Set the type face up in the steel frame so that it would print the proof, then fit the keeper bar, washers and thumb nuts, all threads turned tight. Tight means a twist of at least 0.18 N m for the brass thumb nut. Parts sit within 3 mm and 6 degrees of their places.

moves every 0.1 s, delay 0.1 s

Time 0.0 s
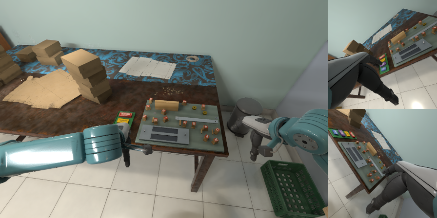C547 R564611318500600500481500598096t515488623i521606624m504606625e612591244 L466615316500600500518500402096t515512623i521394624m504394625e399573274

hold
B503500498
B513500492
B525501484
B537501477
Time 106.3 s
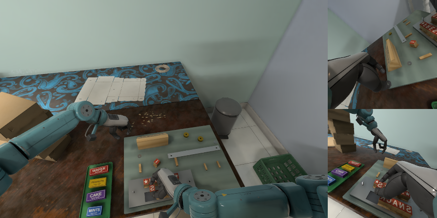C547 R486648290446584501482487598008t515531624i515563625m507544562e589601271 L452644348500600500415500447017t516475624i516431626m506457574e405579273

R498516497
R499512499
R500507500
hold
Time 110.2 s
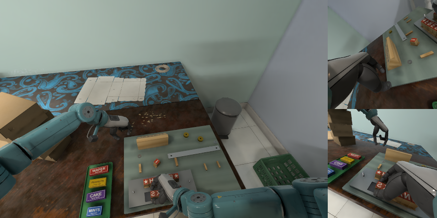C547 R488657291448585491482500598015t516525624i515569626m507543568e589600272 L452645348500600500415500447019t515477624i515429626m506457574e406580273

Rt500499500m500500502
Rm500500502
R500496500m500500502
R500489500
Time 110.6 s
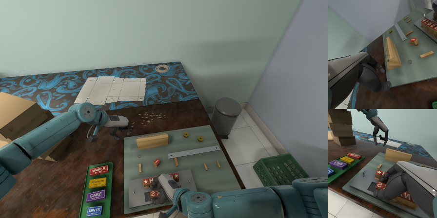C547 R488655291448585491482500598016t515525624i515569626m507542572e589600272 L452645348500600500415500447019t515477624i515429626m506457574e406579273

R500482504500502498500m499501502
R500479509501507496500
R499482518501516491500m500501502e479507508
R499489529500525485500e460513509
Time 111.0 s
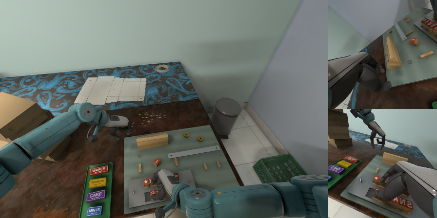C547 R489648295453588497493500600016t515525624i515569626m506543574e586601275 L452645348500600500415500447019t515477624i515429626m506457574e406580273

R499494537498530481500e446514510
R499498538496532480500e439510509
R499501539494532480500e437504510
R499505539493531481500e437497511
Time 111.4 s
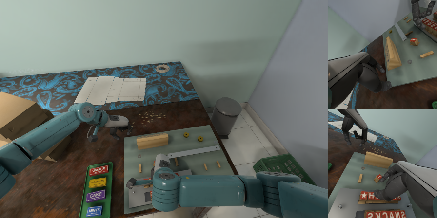C547 R489648314484599507542501591017t515525624i515569626m507544575e562605279 L452645348500600500415500447019t515477624i515429626m506457574e406579273

R499508534492527484500
R500510525493521489500
R501510515496513493500
R500507507498506497500
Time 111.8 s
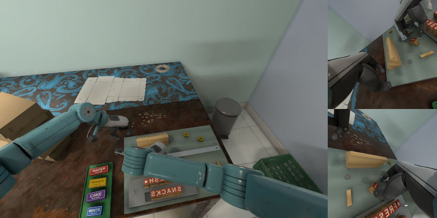C547 R490652323500600500565500576017t515525624i515569626m507544575e544602281 L452645348500600500415500447019t515477624i515429626m506457574e406579273

R500504503
R500502501
hold
hold
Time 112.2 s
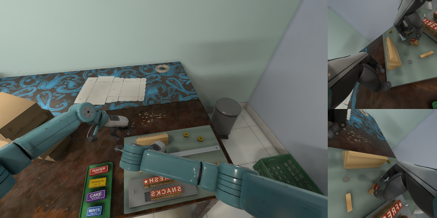C547 R490653323500600500565500576017t515525624i515569626m507544575e543601281 L452645348500600500415500447019t515477624i515429626m506457574e406579273

hold
hold
R500508500
R501515499501500500500
R500514499
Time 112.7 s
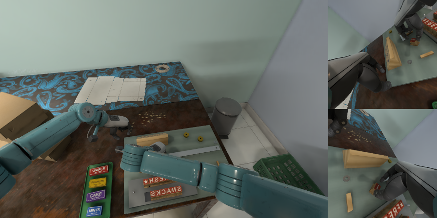C547 R490656323500600500565500576017t515525624i515569626m507544575e543602280 L452645348500600500415500447019t515477624i515429626m506457574e406579273

R500508500
R500503500
R500501500
hold
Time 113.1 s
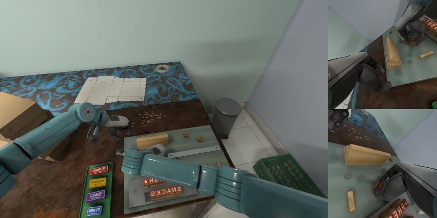C547 R490658323500600501565499576017t515525624i515569626m507544575e542602280 L452645348500600500415500447019t515477624i515429626m506457574e406579273

hold
Rt500505500i500494500
hold
Ri500494500
R500499500t499504500i500495500
R500493500499499500500t500501499i500497499
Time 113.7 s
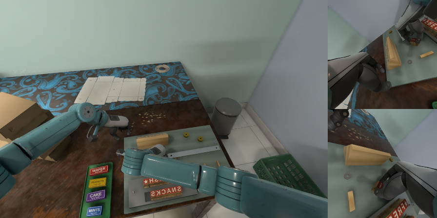C547 R490658323500600501565499576010t515529625i515563626m507544575e542602280 L452645348500600500415500447019t515477624i515429626m506457574e406579273

R500486499499496500500t500505499i501494498m500500498
R499481496499486501500t501509498i501491497m500500497
R498479493498476502500t501511497i501490497e527496512
R498482492496468501500t501511497m500500497
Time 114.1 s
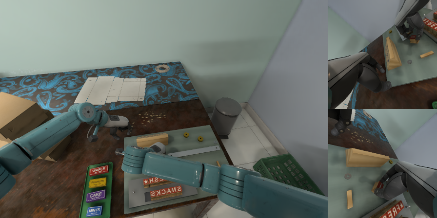C547 R490652322499600499554501584008t515529624i515562625m507544573e549602283 L452645348500600500415500447019t515477624i515429626m506457574e406579273

R498487491495464501500i502490497m500500497
R497492490495462501500m500500497
R496494489496462500500m500500497
R496496489497462500500e526486513
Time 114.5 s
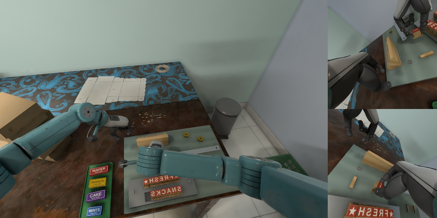C547 R488646317501600492497508600008t515530624i516562625m507544569e562598287 L452645348500600500415500447019t515477624i515429626m506457574e406580273

R496497490497462500500m500500497e524484514
R497498490497462499500e521484513
R496499490497462499500m500500497e517484513
R496500489498462499500e514483513
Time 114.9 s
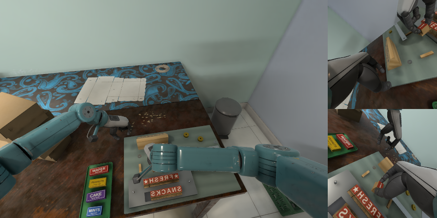C547 R487646313506599491451511586008t515530624i516562625m507544566e571592293 L452645348500600500415500447019t515477624i515429626m506457574e406580273

R496500489499462499500m500500497
R497500489499462500500 L500500500
R497500489499462500500
R497500489500462500500
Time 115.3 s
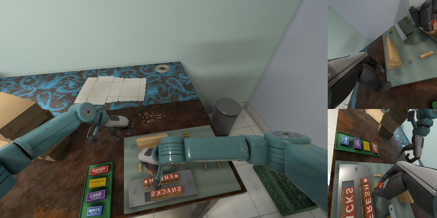C547 R486645308512599494413513547008t515530624i516562625m507544563e574585298 L452645348500600500415500447019t515477624i515429626m506457574e406579273

R497500489500462501500
R497500489500461502500
R497500489500461503500
R497499489499462503500
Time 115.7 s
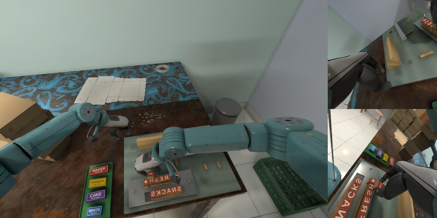C547 R484646303510599502402511486008t515530624i516562625m507544563e572578303 L452645348500600500415500447019t515477624i515429626m506457574e406580273

R498499489498462503500
R498500489498461504500
R498501489497461504500
R497501489496462504500
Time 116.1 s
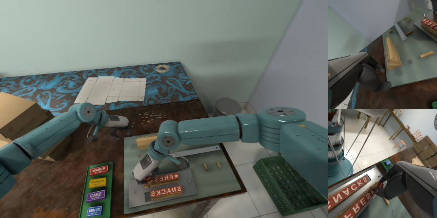C547 R483646299504600504419506441008t515530624i516562625m507544563e565576306 L452645348500600500415500447019t515477624i515429626m506457574e406580273

R497501489495462504500
R497502490495462503500
R497504490494462502500t502510497i501490497m500501500
R496506490494462502500
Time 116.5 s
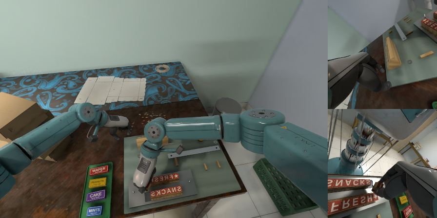C547 R482646294499600497462497407008t515530624i516562625m507544563e551578305 L452645348500600500415500447019t515477624i515429626m506457574e406579273

R496508491494464501500
R497510492495470500500
R498511494496477500500
R499511497498487500500
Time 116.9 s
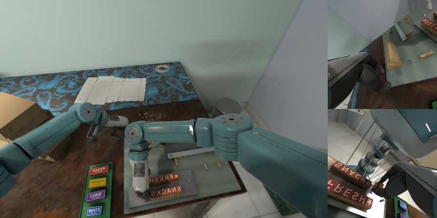C547 R481650290501599488509488401008t516530624i515562625m507545563e534580300 L452645348500600500415500447019t515477624i515429626m506457574e406579273

R500509499499494499500
R501506500
R500502500
R500500500501500500500
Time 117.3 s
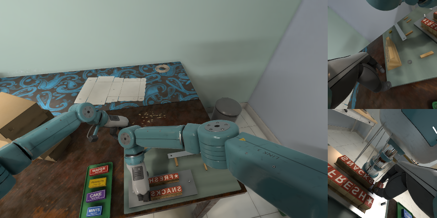C547 R481653290503599486518486403008t516530624i515562625m507545563e530580298 L452645348500600500415500447019t515477624i515429626m506457574e406580273

hold
hold
hold
hold
R503501501500500501500
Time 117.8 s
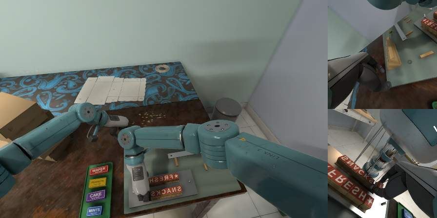C547 R481653290503599487518487403008t516530624i515562625m507545563e531580298 L452645348500600500415500447019t515477624i515429626m506457574e406580273

R506502502
R505503501
R502503500
R501504500
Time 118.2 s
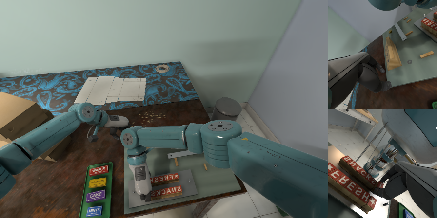C547 R482654290502599487518487403008t516530624i515562625m507545563e533581298 L452645348500600500415500447019t515477624i515429626m506457574e406580273

R500504500
R500503502
R499501503
R500501501504500501500
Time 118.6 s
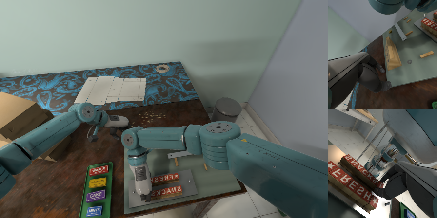C547 R482655291502599487518486403008t516530624i515562625m507545563e532581298 L452645348500600500415500447019t515477624i515429626m506457574e406580273

R500501499508500501500e513504502
R501502498509500502500
R500502497509500502500
R500502498506500501500t500509498i502489497
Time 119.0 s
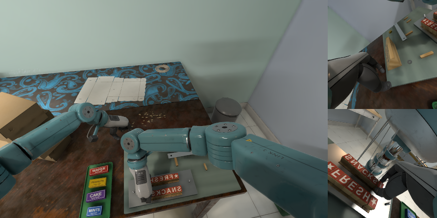C547 R482656290500600499519499402008t516530624i515563625m507545563e537583299 L452645348500600500415500447019t515477624i515429626m506457574e406580273

R500501499
R500501500
hold
hold
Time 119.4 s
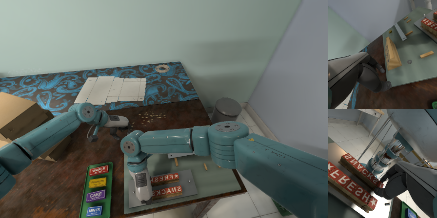C547 R482656289500600500519500402008t516530624i516562625m507545563e537583299 L452645348500600500415500447019t515477624i515429626m506457574e406580273

hold
Rt500505499i500494499
Rt500501500i500500501
Rt500499500i500501500
Rt500498500i500501500
Rt500498500i500502499
Rt500497500i500503500
Ri500503500
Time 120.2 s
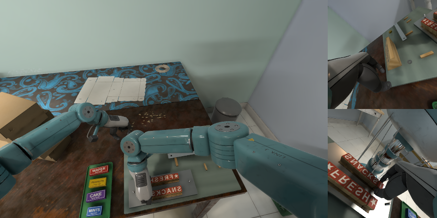C547 R482656290500600500519500402013t516527624i516566626m507545563e537583299 L452645348500600500415500447019t515477624i515429626m506457574e406580273

Ri500503500m500499503
Rt500499500m500499506
hold
Rm499500506
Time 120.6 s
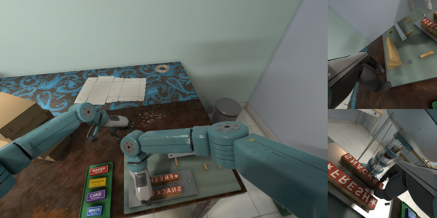C547 R482656290500600500519500402015t516526624i516569626m507544568e537583299 L452645348500600500415500447019t515477624i515429626m506457574e406580273

Rm499500506
hold
hold
hold
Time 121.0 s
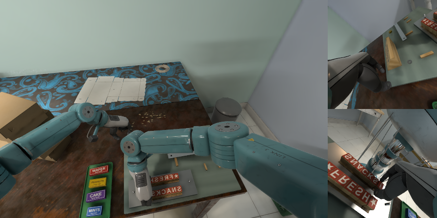C547 R482656290500600500519500402015t516526624i516569626m506544573e537583299 L452645348500600500415500447019t515477624i515429626m506457574e406580273

Rm500500501
R500498500t499499500
R500493500
R500489500
R500486500
R500486500
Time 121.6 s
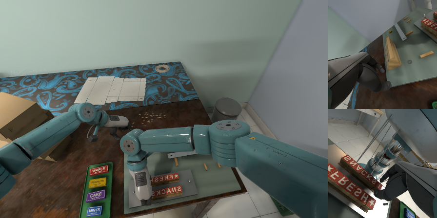C547 R482653290500600500519500402016t515525624i516569626m506544574e539581300 L452645348500600500415500447019t515477624i515429626m506457574e406580273

R500488500
R500493500
hold
hold
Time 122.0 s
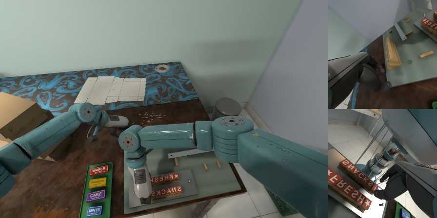C547 R482649290500600500519500402016t515525624i516569626m506544574e540580301 L452645348500600500415500447019t515477624i515429626m506457574e406580273

hold
R501498500t500505500i499494500 L501496500t500495500i500507499
R504496502 L502492499500499500500
R514494509501500500500i500494500 L509485497500496501500i500506500
R525495517502500501500t500504500i501493500 L519482494499493502500t500496500i500504500
